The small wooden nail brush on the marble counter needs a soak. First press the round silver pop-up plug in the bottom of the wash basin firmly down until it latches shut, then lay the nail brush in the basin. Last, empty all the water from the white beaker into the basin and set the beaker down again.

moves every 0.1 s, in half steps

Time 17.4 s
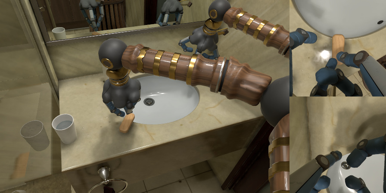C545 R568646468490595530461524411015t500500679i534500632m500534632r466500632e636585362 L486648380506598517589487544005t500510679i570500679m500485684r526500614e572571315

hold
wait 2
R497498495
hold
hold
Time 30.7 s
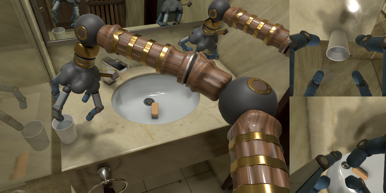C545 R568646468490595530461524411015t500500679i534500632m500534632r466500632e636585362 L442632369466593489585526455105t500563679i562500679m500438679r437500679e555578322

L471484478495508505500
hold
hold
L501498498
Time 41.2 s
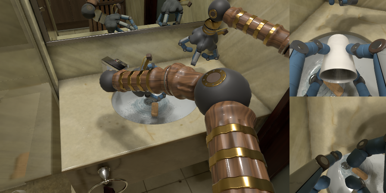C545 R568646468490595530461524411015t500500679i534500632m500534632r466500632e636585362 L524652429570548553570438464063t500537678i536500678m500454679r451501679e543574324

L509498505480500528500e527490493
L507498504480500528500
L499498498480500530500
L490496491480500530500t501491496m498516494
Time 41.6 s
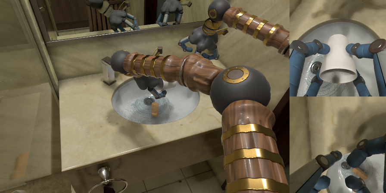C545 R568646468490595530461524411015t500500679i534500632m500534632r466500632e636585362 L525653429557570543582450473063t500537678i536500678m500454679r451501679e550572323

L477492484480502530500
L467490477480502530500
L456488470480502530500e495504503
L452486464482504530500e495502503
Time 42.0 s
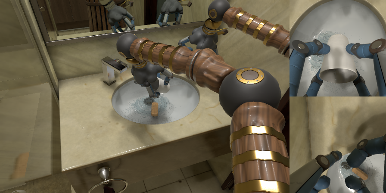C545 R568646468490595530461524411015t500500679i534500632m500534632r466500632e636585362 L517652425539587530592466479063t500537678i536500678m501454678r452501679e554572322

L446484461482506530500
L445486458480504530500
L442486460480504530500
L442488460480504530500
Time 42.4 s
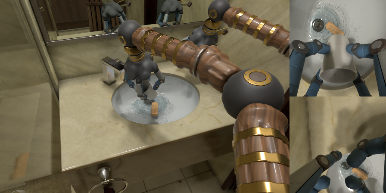C545 R568646468490595530461524411015t500500679i534500632m500534632r466500632e636585362 L505650416518597515597485479063t500537678i536500678m501454678r452501679e555573321

L445488458480504530500e488518505
L445488458480506530500e491522502
L443488458480506530500e491528502
L440490455480506530500e491528502
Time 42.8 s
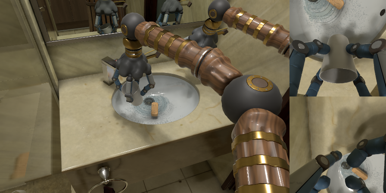C545 R568646468490595530461524411015t500500679i534500632m500534632r466500632e636585362 L491647407495600500597505476063t500537678i536500678m501454678r452501679e556577321

L430490450482506528500e494528500
L422492442485508525500e493530504
L417494438487510519500e491528502
L416498436490510514500e489522503
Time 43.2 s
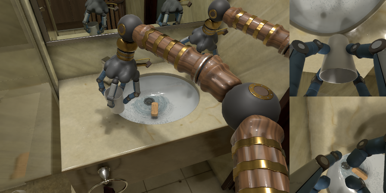C545 R568646468490595530461524411015t500500679i534500632m500534632r466500632e636585362 L476645396478597490594518470063t500537678i536500678m501454678r452501679e558582321

L414498436494512509500e487518503
L414500434497512505500e482514506
L414500434497512503500e478510506
L416498436497512503500e474510505
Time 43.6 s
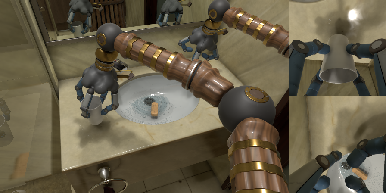C545 R568646468490595530461524411015t500500679i534500632m500534632r466500632e636586362 L455645381471595489589522460063t500537678i536500678m501454678r452501679e556584321

L418500437497512505500e471512507
L423504440497510505500e471510507
L449528459499506502500e478522504
L476544481e487530501
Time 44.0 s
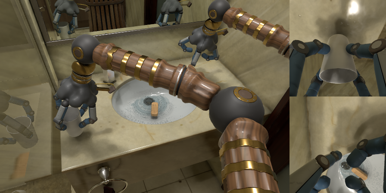C545 R568646468490595530461524411015t500500679i534500632m500534632r466500632e636586362 L439648369468594490585524453063t500537678i536500678m501454678r452501679e552586322

L491540494499500502500e494528498
L499530496
L501516498
hold
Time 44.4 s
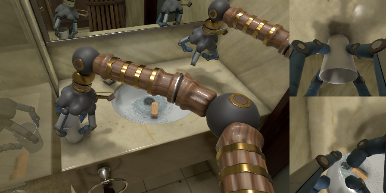C545 R568646468490595530461524411015t500500679i534500632m500534632r466500632e636585362 L438655368467594490585524453063t500537678i536500678m501455678r452501679e551590322

hold
hold
hold
hold
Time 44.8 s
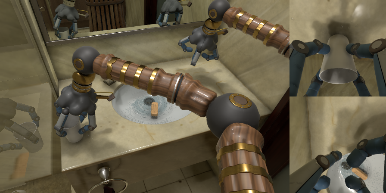C545 R568646468490595530461524411015t500500679i534500632m500534632r466500632e636585362 L438655368467594490585524453063t500537678i536500678m501455678r452501679e551590322

hold
hold
Lt501490496m497514495
Lt501495498i495500499m498508498r509500498
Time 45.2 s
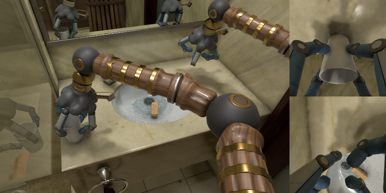C545 R568646468490595530461524411015t500500679i534500632m500534632r466500632e636586362 L438655368467594490585524453063t500537678i536500678m501455678r452501679e551590322

Lt500499500i499500500m500501500r501500500
Lt500501500i501500500m500499500r499500500
Lt500502500i502500500m500499500r499500500
Lt500502500i503500500m500498500r498500500
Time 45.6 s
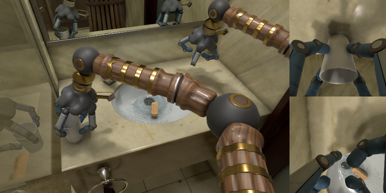C545 R568646468490595530461524411015t500500679i534500632m500534632r466500632e636586362 L438655369467594490585524453066t500539678i537500678m501453678r450501679e551590322

L499500496t500503500i503500500m500498500r498500500
Lt500511500i512500500m500492500r493500500
Lt500516500i518500500m500487500r488499499
Lt500515500i518500500m499487500r488499499
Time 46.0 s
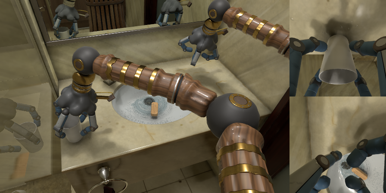C545 R568646468490595530461524411015t500500679i534500632m500534632r466500632e636585362 L438655368467594490585524453084t500549679i547500678m501446678r443501679e551590322

Lt500509500m499493500r493499500
Lt500504500m500499500r499500500
Lm500502500r503500500
Lr504500500
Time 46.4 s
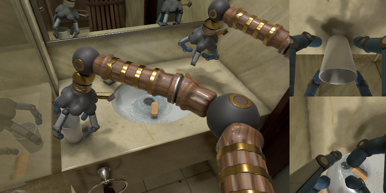C545 R568646468490595530461524411015t500500679i534500632m500534632r466500632e636585362 L438655368467594490585524453099t500558679i558500678m500440678r438500679e551590322

Lr504500500
hold
hold
hold
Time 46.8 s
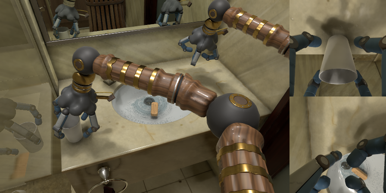C545 R568646468490595530461524411015t500500679i534500632m500534632r466500632e636585362 L438655368467594490585524453098t500558679i559500678m500441679r441500679e551590322

L499474498
L501448498
L504422501e498460501
L513406506500502500500e499450502
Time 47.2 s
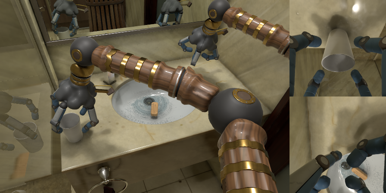C545 R568646468490595530461524411015t500500679i534500632m500534632r466500632e636586362 L439645369467594490585524453098t500558679i559500678m500441679r441500679e552585322

L540418519e513464497
Re482500499 L570442533e527478493
L586458542e531484492
L584464541e530490489
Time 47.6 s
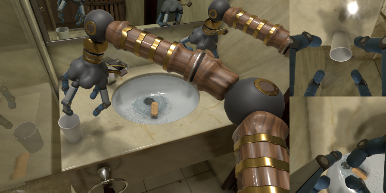C545 R568646468490595530461524411015t500500679i534500632m500534632r466500632e636585362 L452630376467594490584524452098t500558679i559500678m500441679r441500679e559577320

L568472533e521490491
L550480524
L524486513
L506496502
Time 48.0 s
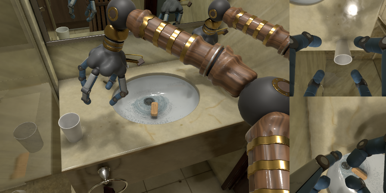C545 R568646468490595530461524411015t500500679i534500632m500534632r466500632e636586362 L464626382467594490584525452098t500558679i559500678m500441679r441500679e564575319

hold
hold
hold
hold
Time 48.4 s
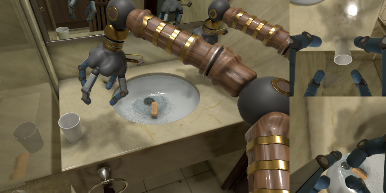C545 R568646468490595530461524411015t500500679i534500632m500534632r466500632e636586362 L464626382467594490584524452098t500558679i559500678m500441679r441500679e564575319

hold
hold
hold
hold
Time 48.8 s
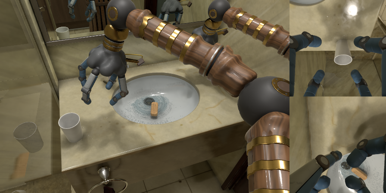C545 R568646468490595530461524411015t500500679i534500632m500534632r466500632e636586362 L464626382467594490584524452098t500558679i559500678m500441679r441500679e564575319

hold
hold
hold
hold
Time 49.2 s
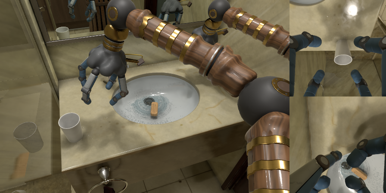C545 R568646468490595530461524411015t500500679i534500632m500534632r466500632e636586362 L464626382467594490584524452098t500558679i559500678m500441679r441500679e564575319

hold
hold
hold
hold
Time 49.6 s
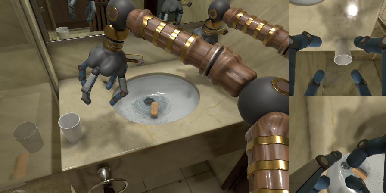C545 R568646468490595530461524411015t500500679i534500632m500534632r466500632e636586362 L464626382467594490584524452098t500558679i559500678m500441679r441500679e564575319

hold
hold
hold
hold
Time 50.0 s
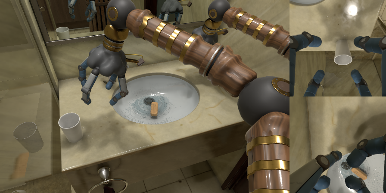C545 R568646468490595530461524411015t500500679i534500632m500534632r466500632e636586362 L464626382467594490584524452098t500558679i559500678m500441679r441500679e564575319

hold
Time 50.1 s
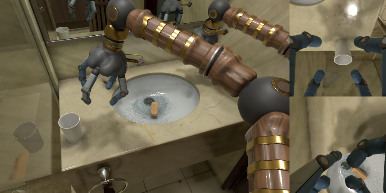C545 R568646468490595530461524411015t500500679i534500632m500534632r466500632e636586362 L464626382467594490584524452098t500558679i559500678m500441679r441500679e564575319

hold
hold
hold
hold
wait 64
done
